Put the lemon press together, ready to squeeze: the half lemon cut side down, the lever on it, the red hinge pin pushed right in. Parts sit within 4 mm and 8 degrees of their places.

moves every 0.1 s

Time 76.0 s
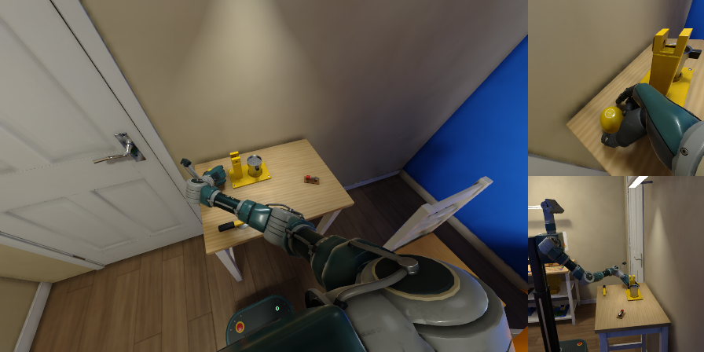C551 R441657377455571554577500564046t515505625i515588625m506544574r490540566l479539559e518618298

Rt500504500i500495500
Rt500504500i500495500
Rt500504500i500495500
Rt500504500i500495500
Rt500503500i500495500
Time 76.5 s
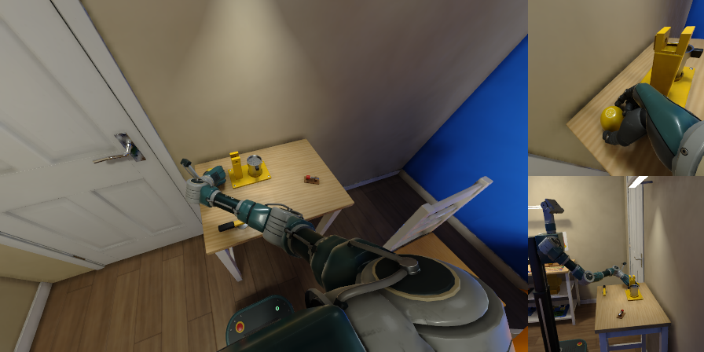C551 R441657378455571554577500564038t515510625i515581625m506544574r490540566l479539559e517617298

Rt500504500i500495500
Ri500495500
Rt500504500i500495500
Rt500502500i500498500
Rt500507499i500493499m500500498r500500498l500500499
Rt501513499i501488498m500500497r500500497l501500497
Rt501514498i502486497m500500497
Rt501516498i502485497m500500497r500500497l501501497
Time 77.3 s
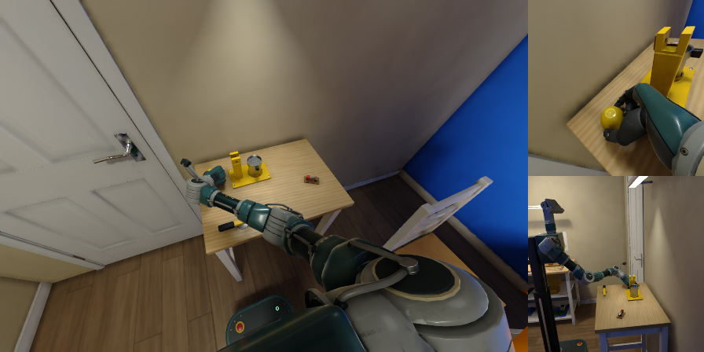C551 R441657378455571554577500564030t515514624i515575625m506544572r490540563l479539557e517617298

Ri501485497m500500497r500500497l501500497
Rm500500497
Rm500500497r500500497l500500498
R499498499
R499492498m500500497r500501497l500501498
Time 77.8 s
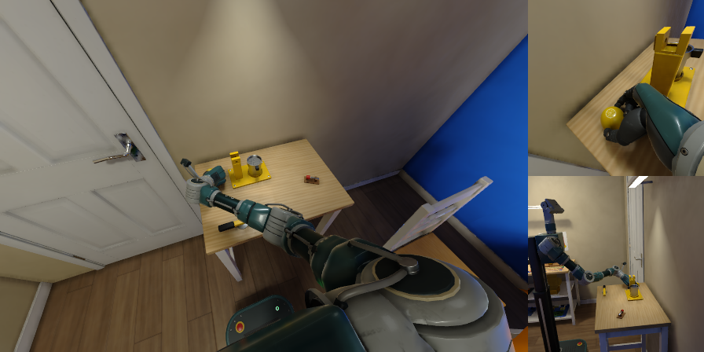C551 R441657378455571554577500564029t515515624i515574625m506544567r490540559l479539554e517617298

R498482498
R497470497500499500500m500500497e503495507
R495460496500497500500r500501498l500501499e505493510
R497452496500494500500e509493512
R501448496500492500500t500515498m500501499r499501499e514494513
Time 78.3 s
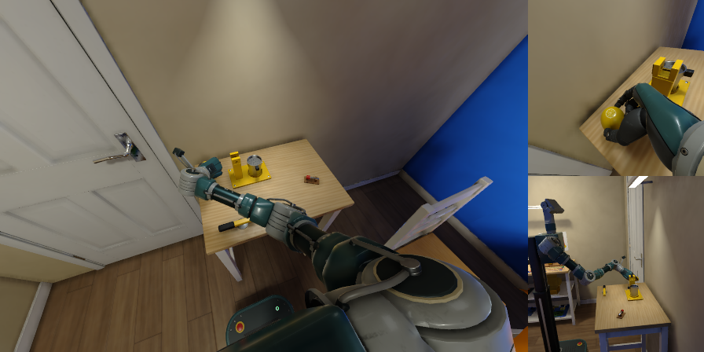C551 R440641376452571552574500567029t515515624i514574625m506544564r490541557l479541551e520615301

R509447497500490500500e522494514
R517450499500488500500r499502499l500501499e529493515
R528456502500487500500e539493515
R537462505501486500500e547493513
R544470507501485500500e555493509
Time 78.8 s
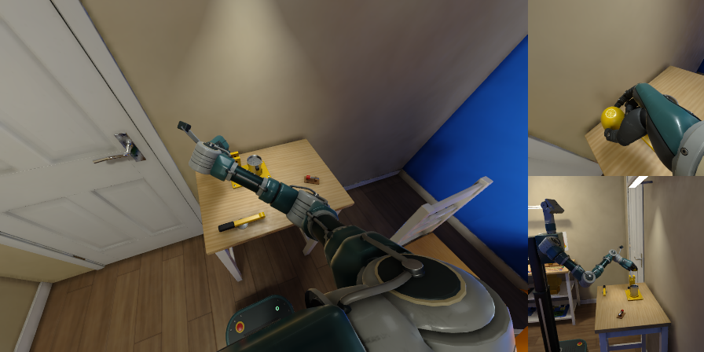C551 R450617377443571541558500582030t514515624i514574625m506545563r489543556l478542551e537612308

R548477508500485500500e559491505
R551486508500485500500e562489500
R551493508500486501500e563487495
R551502508500487500500
R548510507500487500500
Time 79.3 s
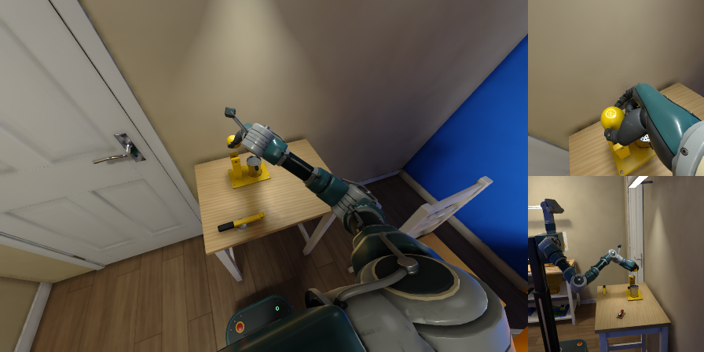C551 R476611381434571524535500594030t514515624i514574625m506545563r489543556l478542550e568606308

R541519505500489500500
R532527503501491500500
R521534501501493500500
R512538499500494500500e515500489
R505531498e507501493
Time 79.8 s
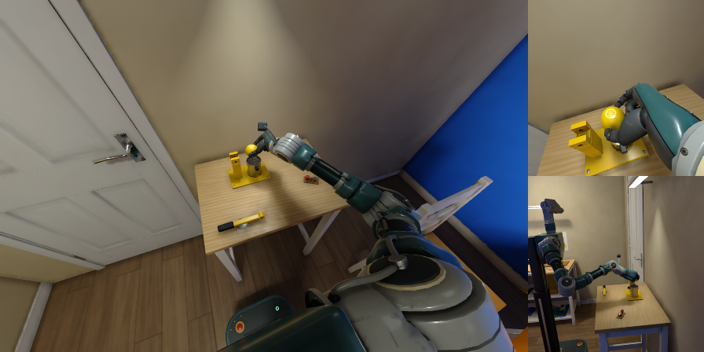C551 R491626383431571514519500598030t514515624i514574625m506545563r489543556l478542550e584603300

R502521498500498500500
R500512498
R499507498
R499502499
hold
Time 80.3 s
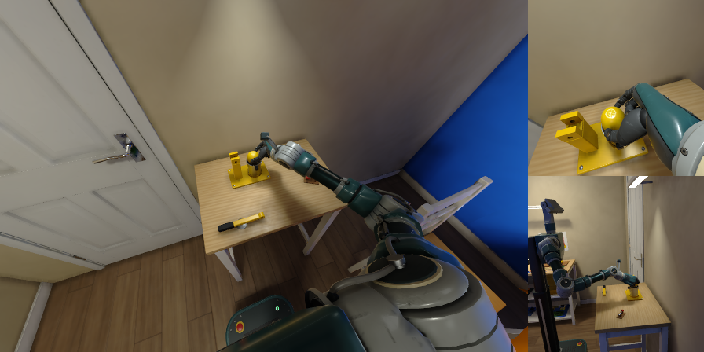C551 R492633382430571512517500599030t514515624i514574625m506545563r489543556l478542550e585605298

hold
hold
R500500498500501501500
R500502497500501502500t502515498
R500504497500500502500
R500504498500500501500
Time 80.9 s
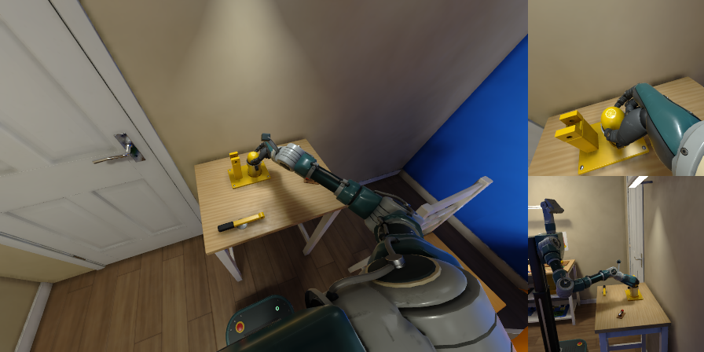C551 R492634382429569513518501598030t514515624i514574625m506545563r489543556l478542550e585606297

R500505498
R499505498
R499504499
R500504499
R500503499
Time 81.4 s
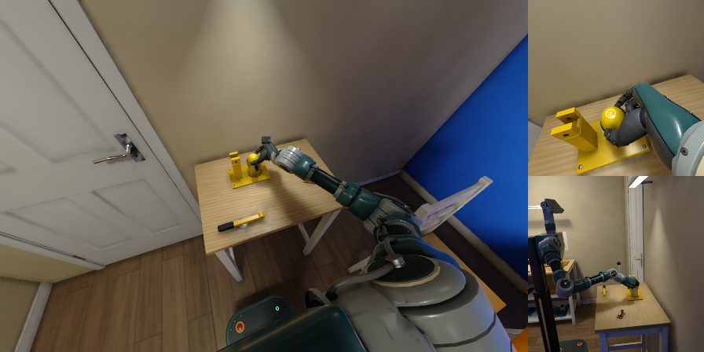C551 R492637382429569513518501598030t514515624i514574625m506545563r489543556l478542550e584607296

hold
hold
hold
R499500498t501507499i501493499
R499501498t500499500i500499500
Ri500501500
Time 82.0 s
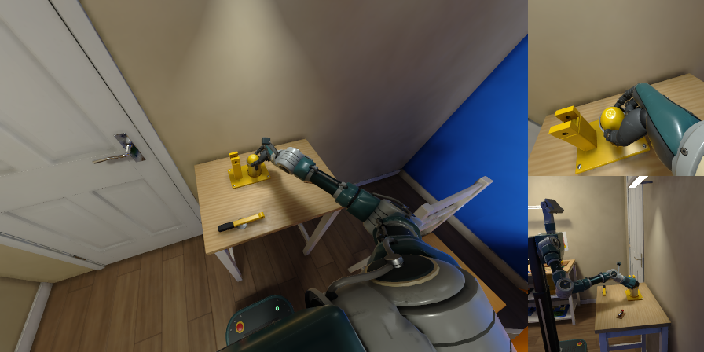C551 R492638382429569513518501598032t514513624i515575625m506545563r489543556l478542550e584607296

R500501499t500499500i500502500
Rt500499500i500503500
Rt500498500i500504500
Rt500492500i499512500m500499504r500498504l500498503
Rt501491500i500516500m500498507l500499503
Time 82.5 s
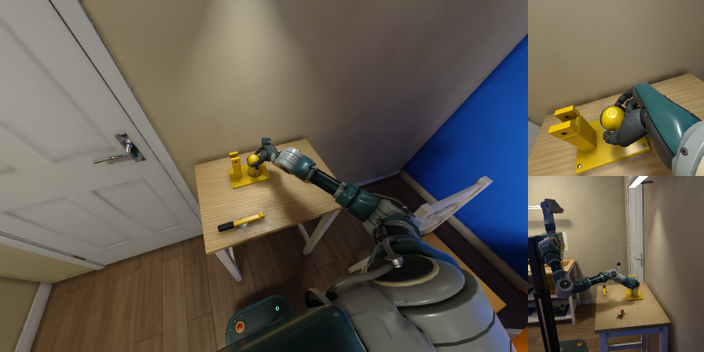C551 R492638382429569513518501598040t514508624i515580625m506544565r490542558l478541552e584607296

Rt501494500i500516500m500498508r500498507l501498506
Rt501500500i500511500m500500506r500500504l501499503
Ri500504500m500501505r501499505l501499506
R501493495t500507500i500491500r500499504
R504484491t499501500i500487500
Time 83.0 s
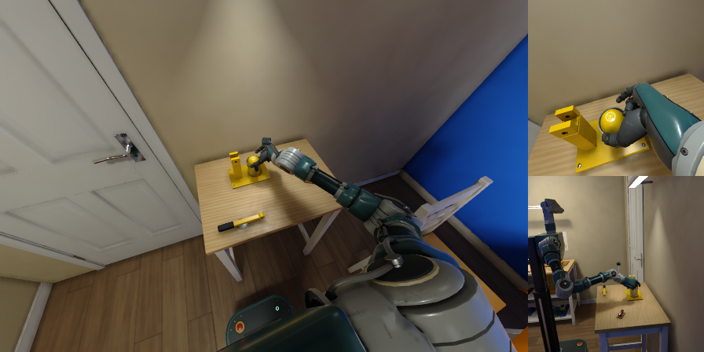C551 R492637381429569513518501598043t515508624i515588625m506544574r490540565l479539559e585607296

R506479487500496500500i500487500
R505480484500488499500t499500500
R504484484500483498500t500507500m500500499r500500499l500500499
R503487485500481497500t500502500i500498500m500499500r500501500
R502490485500481497500t500506500i500495500
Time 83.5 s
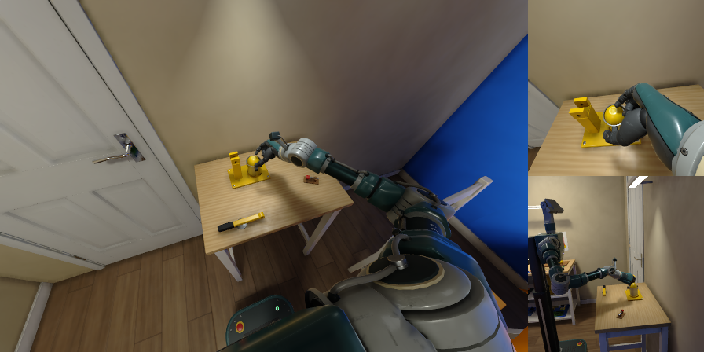C551 R495628373430571495494501600035t515510624i515578625m506543574r490540566l478539559e594595298

R501491486500480498500t500504500i500496500r500500501
R500492486500480498500
R499493488501481498500t501504500m500501500l500500501
R499495488501481498500t500504500
R498496487501480498500t500504500
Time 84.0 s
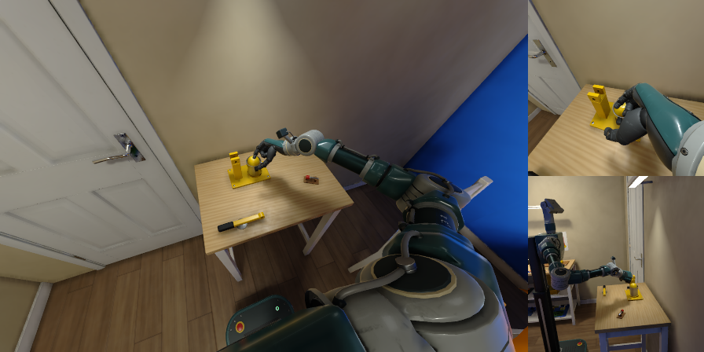C551 R496626366438574473460501592027t515517624i515575625m506544574r490540566l478539560e597586301

R497496487501480498500t500504499i500494499m500500499r500500499l501500499
R497496488501480498500t500502500i500499500m499500500l501500500
R497497488501480498500t500504500i500496500m500500499l501500499
R496498488502481498500t500500501i500503501m500500501l500500501
R496498489502481498500t500499500
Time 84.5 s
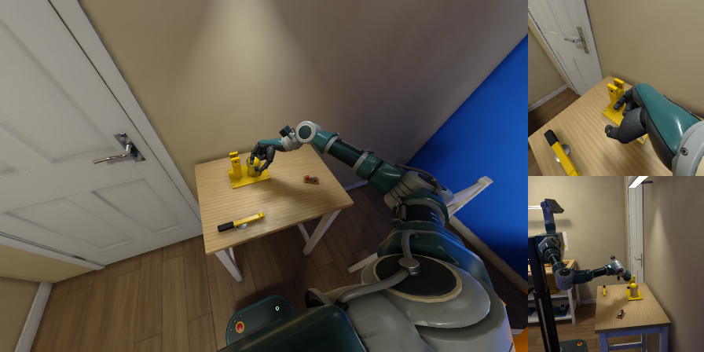C551 R495624360454577455431500572023t515520625i515573625m506544574r490540566l479539560e592588304

R497498489502481498500
R497499489502481499500
R496500488502481499500
R495500488502480498500l500500499
R495500489502480498500
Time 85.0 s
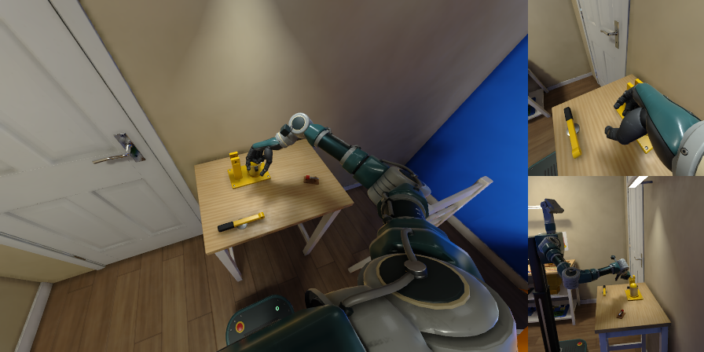C551 R494624355471579446412500547025t515519624i515574626m506544574r490540566l478539560e584590310

R495500489502481499500
R496500489502481499500r500500501
R496500489502481499500
R495501489502481500500e483497511
R495502489503481500500
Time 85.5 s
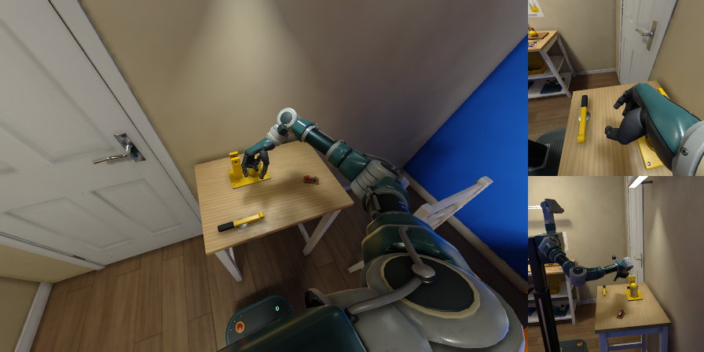C551 R493625350492581442401500514025t515519624i515574626m506544575r490540566l478539559e575590315

R495502489503481500500
R495502488503481500500
R495502488503481500500
R495502488502481500500
R495502489502481500500
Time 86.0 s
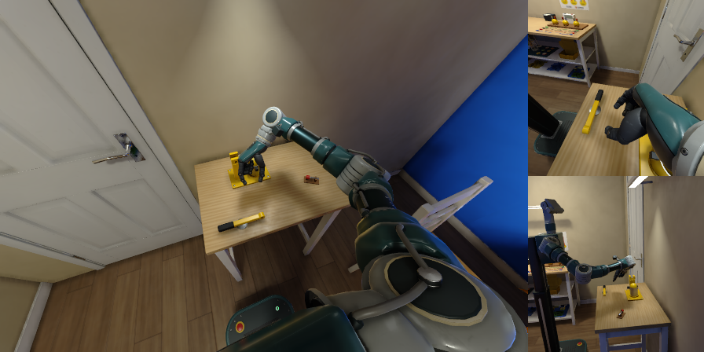C551 R492626344512584448403499475025t515519624i515574626m506544575r490540566l478539559e566590319

R495503489503481500500
R495503489503481501500
R495503488502481501500
R495503488502480501500
R495504488502480501500
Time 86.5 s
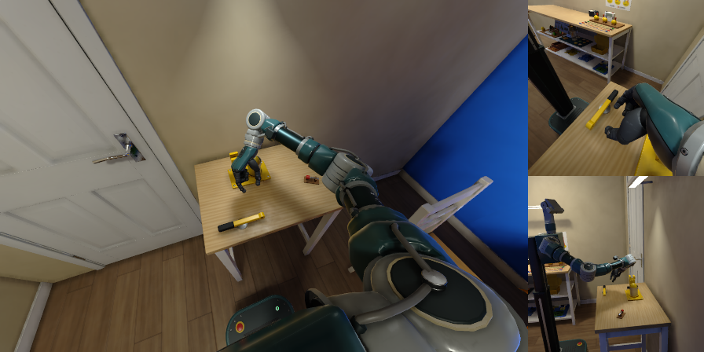C551 R490628339528587459418499443025t515519624i515574626m506544575r490540566l478539559e557590322

R495504489502481501500e486491507
R495504488502481501500e489485509
R496503489502481502500e489485508
R495505488502481502500e488488506
R495505488502481502500e487487507
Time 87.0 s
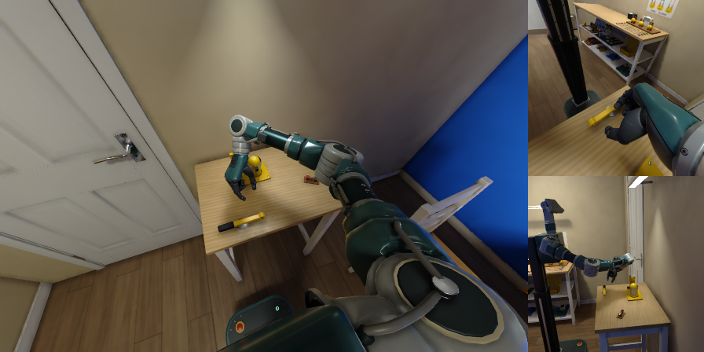C551 R489631335536589472440499420025t515519624i515574626m506544575r490540566l478539559e551585326

R495505488501481502500e487486507
R495505488501481503500e487488506
R495506488501481503500e486489505
R495507488501481502500e487490503
R495507488501481502500e484489504
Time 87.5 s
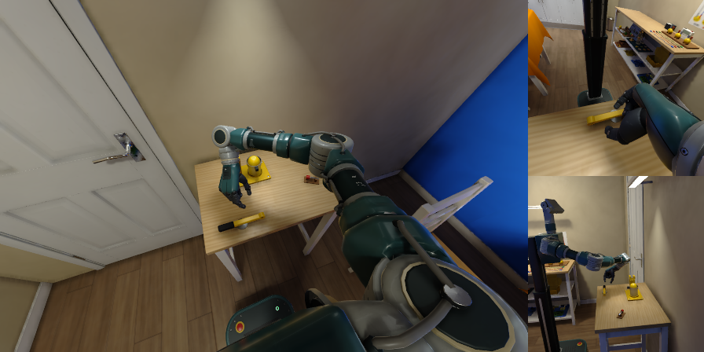C551 R487635329540591488475499403025t515519624i515574626m506544575r490540566l478539559e544578329

R495508487501481502500e486493502
R495508488501482503500e486494502
R495509487500481503500e485493502
R495509487500481503500e485496501
R495511486500481502500e486502499
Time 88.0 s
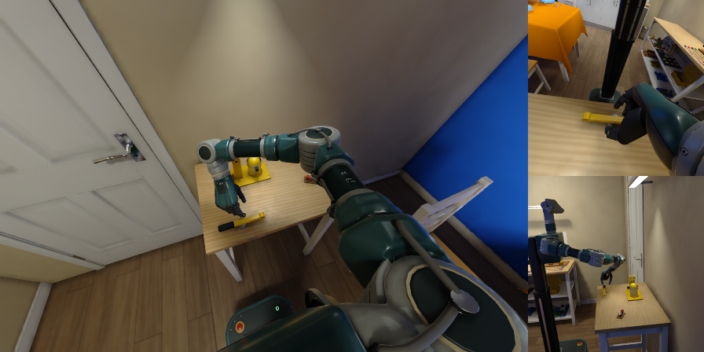C551 R485639324537593501506499400025t515519624i515574626m506544575r490540566l478539559e537574330

R495513486500482502500e486503498
R494514486500483502500e484498499
R494514488500486502500e486497499
R496513490500492501500e489501499
R498510492500497501500e495503499
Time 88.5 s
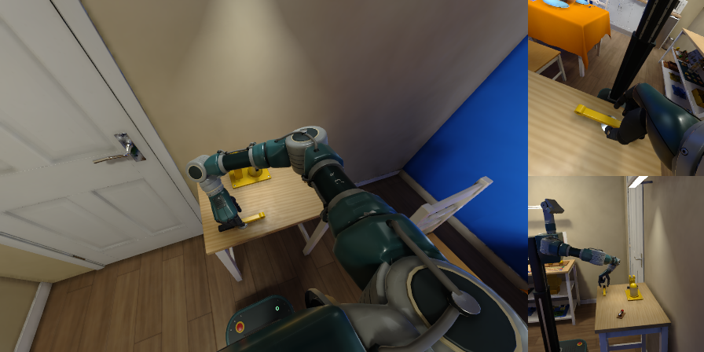C551 R482646319533594510532499405025t515519624i515574626m506544575r490540566l478539559e530575329

R499506495500499500500e499505498
R499502497500499500500e498503499
hold
hold
hold
hold
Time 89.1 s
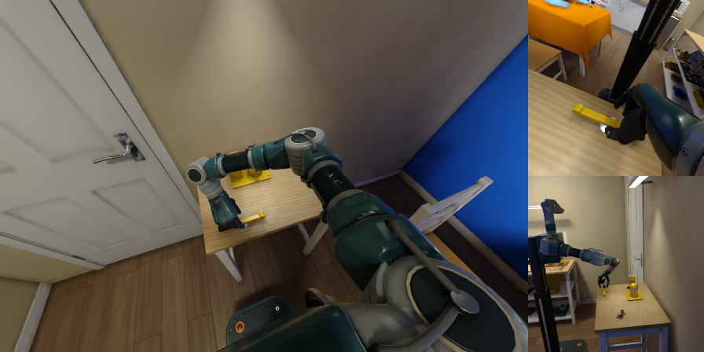C551 R482648318532594510533499406025t515519624i515574626m506544575r490540566l478539559e530575329

R502507500t500503500i500496500
R504514500t500505500i500494500
R505518500
R504516500t500504500i500494499
R502511500t500503500i500494499
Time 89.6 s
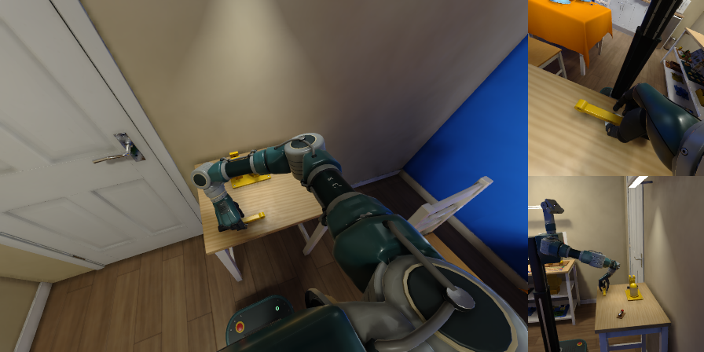C551 R484655318532594510533499406016t515524624i515567625m506544574r490540566l478539559e530579328

R501506500t500503500i500494500
Rt500504500
Rt500504500i500496500
Rt500504500i500495500
Rt500504500i501495500
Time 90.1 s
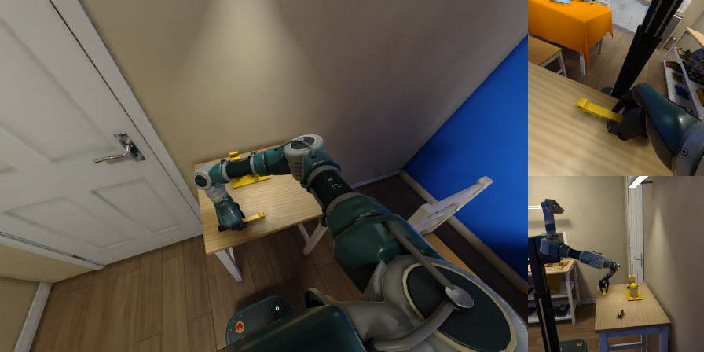C551 R484656319532594510533499406008t515529624i515561626m506544575r490540566l478539559e530580328

Rt500504500i501495500
Rt500503499i501496499r500500499
Rt500508498i501491497m500500497r500501498l501500498
Rt501513496i502486495r500500497
Rt501514496i502486495m500500497r500500497l501501497
Rt501515496i502485495m500500497r500500497
Rm500500497r500500497l501500498
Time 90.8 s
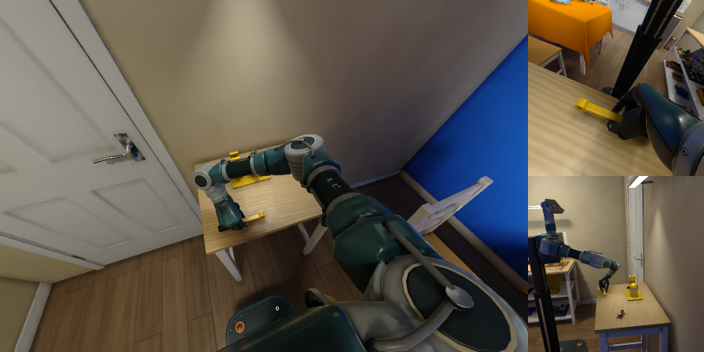C551 R484656319532594510533499406005t515531624i516559626m506544571r490540563l479540556e530580328

Rm500500497r500500497l500500498
R500499499m500500497l500500498
R500492499m500500497r500501497l500500498
R500483500
R500473503501504500500t502515495m500500497r500501497l500501498
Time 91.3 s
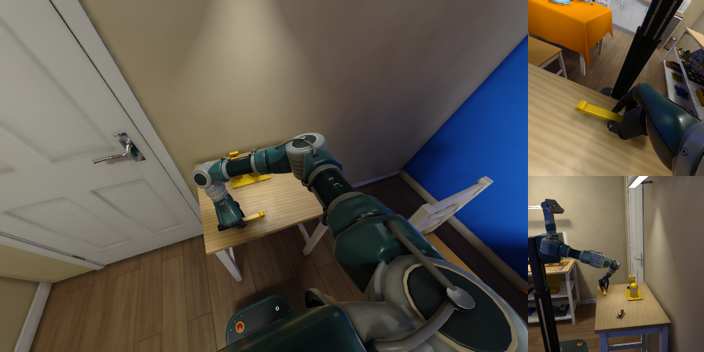C551 R484654319532594510533499406005t514531624i516559626m506544567r490540559l479540554e531578328

R501468506500509500500e510483506
R501469509500515500500
R500474510500518500500t503514496m500501498r500501499l500501499
R500479510500519499500
R500481510500519499500
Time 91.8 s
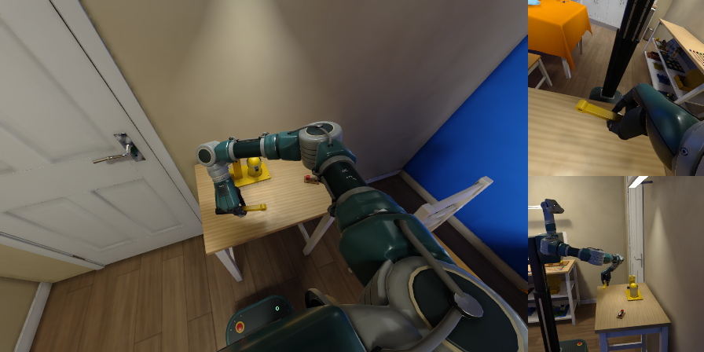C551 R485639323534594502508499400006t515531624i516559626m507545563r490542557l478542551e538572330

R501482509500519500500r499501499
R501483509500519500500
R501485509500518500500e514492501
R501487509500518500500
R501487509500519500500
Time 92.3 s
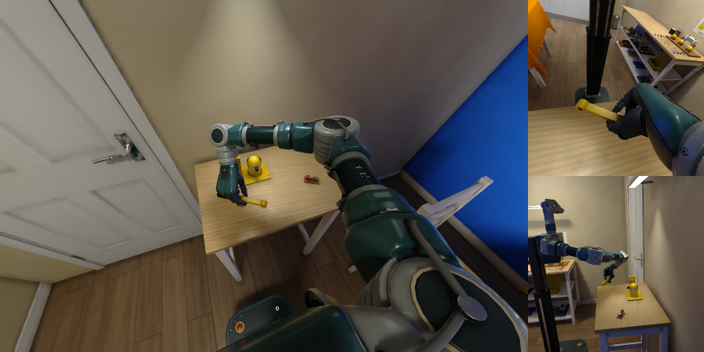C551 R485631329533594490474499403006t515531624i516559626m507545563r489543556l478542551e546568331

R501487510500519500500
R501487510501519500500
R501488509501519500500
R501488509500519500500
R501489509500518500500e515494498
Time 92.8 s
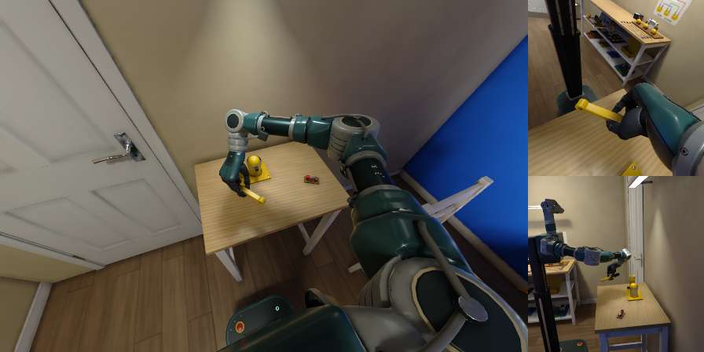C551 R486625334528594480442500418006t515531624i516559626m507545563r489543556l478542551e555567330

R501490509500518500500e515493498
R501490509500519500500
R501490509500519500500
R501490510500519500500
R501491510500519500500
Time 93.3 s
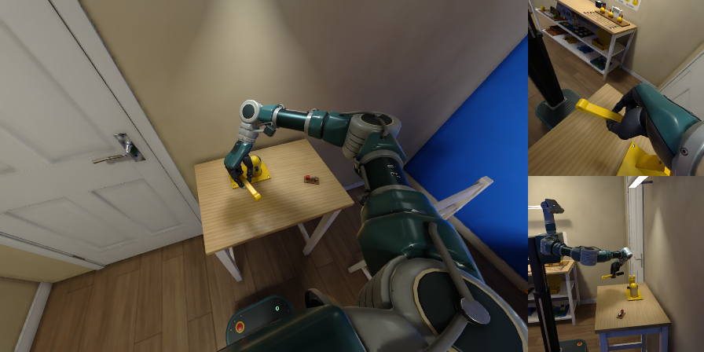C551 R486621339520594472418500442006t515531624i516559626m507545563r489543556l478542551e564564328

R501491510501519500500
R501491510501519500500
R502491509500518500500e517494494
R502492509500518500500e515493495
R501492510500519500500
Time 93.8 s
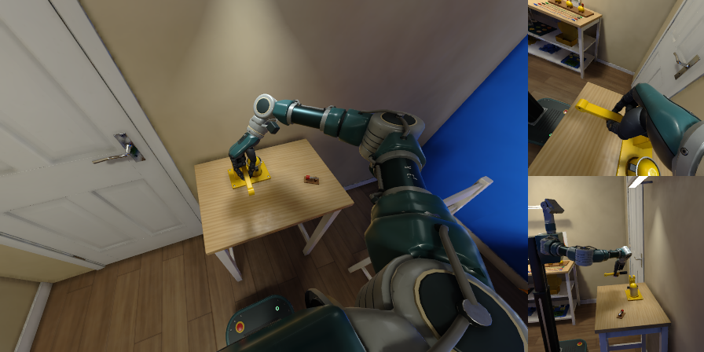C551 R486617345509594467404500473006t515531624i516559626m507545563r489543556l478542551e572562326

R501492511500519500500
R501492510500519500500
R501492510501519500500
R502493510501519500500
R502493511500519500500
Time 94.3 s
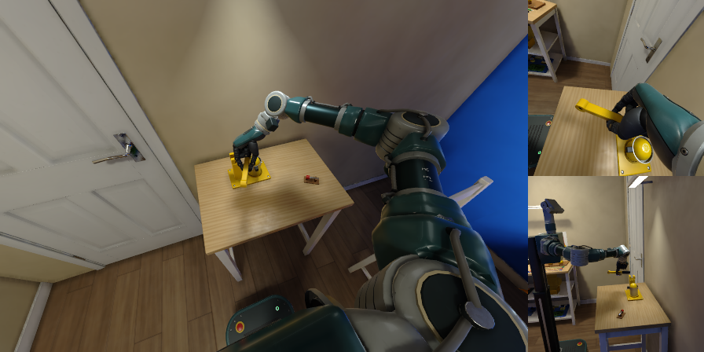C551 R487614351499594466400500504006t516531624i516559626m507545563r489543556l478542551e580560322

R501494511500518500500e510493495
R501494512500518500500e508492496
R501494511500519500500e509494495
R501495512501519500500e509493495
R501496512501519500500
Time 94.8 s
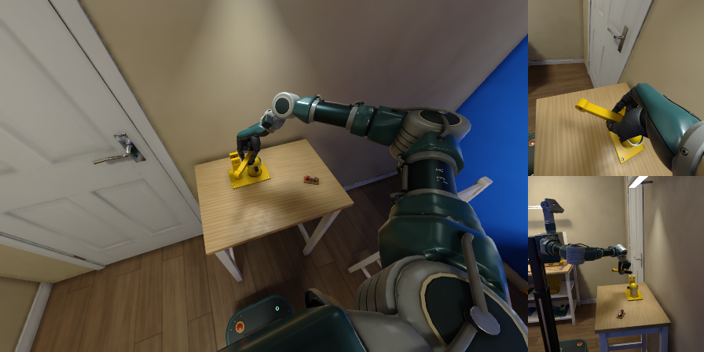C551 R487612358487594469409501541006t516531624i516559626m507545563r489543556l478542551e585556320

R501495513500519500500
R501496513500519500500
R501497514500519500500
R500498514501519500500
R500499515501519500500
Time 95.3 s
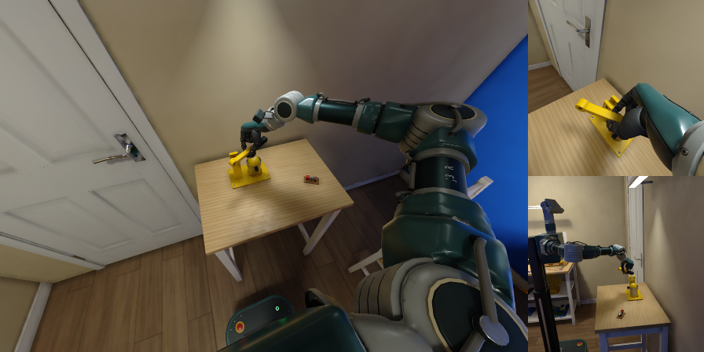C551 R487611366477594475428501570006t516531624i516559626m507545563r489543556l478542551e587553319

R500500516500519500500
R500502517500519500500e495494503
R501505517500519500500e492496505
R501508518500518500500e492500505
R500512517500516500500e492504505
